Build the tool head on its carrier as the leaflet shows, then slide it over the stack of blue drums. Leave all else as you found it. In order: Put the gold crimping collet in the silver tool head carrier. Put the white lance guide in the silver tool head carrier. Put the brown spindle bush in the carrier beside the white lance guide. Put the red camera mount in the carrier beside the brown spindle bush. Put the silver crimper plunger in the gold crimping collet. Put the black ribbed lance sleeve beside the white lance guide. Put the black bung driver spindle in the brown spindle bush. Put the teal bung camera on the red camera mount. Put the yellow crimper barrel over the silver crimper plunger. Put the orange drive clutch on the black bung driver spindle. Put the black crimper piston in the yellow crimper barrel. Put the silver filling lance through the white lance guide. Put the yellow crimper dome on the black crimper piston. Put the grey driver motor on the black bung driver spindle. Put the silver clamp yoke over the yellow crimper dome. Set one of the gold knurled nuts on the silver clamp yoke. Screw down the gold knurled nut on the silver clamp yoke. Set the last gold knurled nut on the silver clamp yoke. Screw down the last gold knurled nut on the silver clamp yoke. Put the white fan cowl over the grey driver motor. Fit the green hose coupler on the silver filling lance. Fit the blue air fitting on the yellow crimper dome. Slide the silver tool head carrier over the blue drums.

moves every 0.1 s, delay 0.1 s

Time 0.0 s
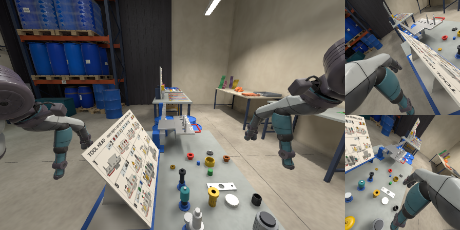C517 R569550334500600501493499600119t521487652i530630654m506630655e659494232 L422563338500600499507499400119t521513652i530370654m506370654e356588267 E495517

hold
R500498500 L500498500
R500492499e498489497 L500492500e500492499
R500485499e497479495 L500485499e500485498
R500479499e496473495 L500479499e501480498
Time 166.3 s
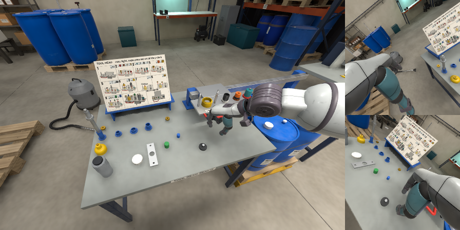C544 R551619350502600500436501577026t522526653i522590654m509554592e665543271 L337554316500600500525500403119t521514652i530370654m506370654e333554192 E486544

R486544503501494501500
R492548501500494501500
R497544501500495501500
R499532501500497501500
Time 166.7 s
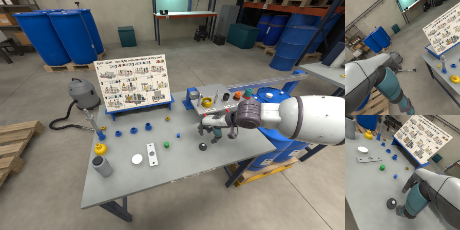C544 R545638351501600500430501571029t522524653i522592654m509554593e661548281 L337553316500600500525500403119t521514652i530370654m506370654e333554192 E486544

R500519500
R500508499
hold
hold
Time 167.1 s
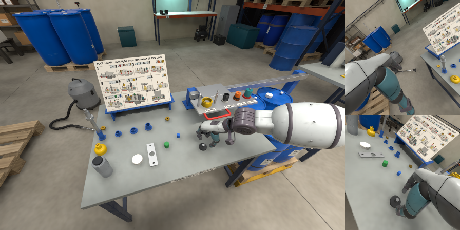C544 R545645351500600500429500570029t522524653i522592654m509554593e659551283 L337553316500600500525500403119t521514652i530370654m506370654e333554192 E486544

hold
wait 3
R500500501
hold
hold
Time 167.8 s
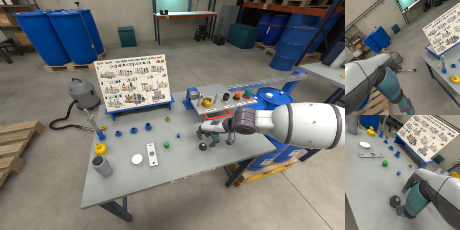C544 R545645351500600500429500570029t522524653i522592654m509554593e659551283 L337553316500600500525500403119t521514652i530370654m506370654e333554192 E486544

hold
R497508501t500503500i500497500
R495517502t500507500i501494500
R496520502t500510500i501491500
R498517501t500506500
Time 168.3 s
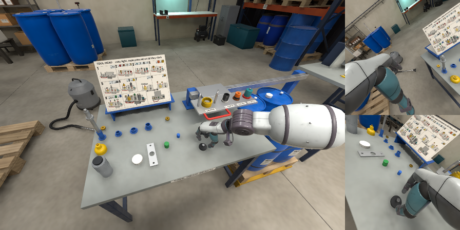C544 R544649352500600500429500570025t522527653i522589655m509554593e658553285 L337553316500600500525500403119t521514652i530370654m506370654e333554192 E486544

R500509500m500500499
R501503500t500498500i499500500m500500501e499498502
Rt500502500i500498500
Rt499503500i500496500m500500501
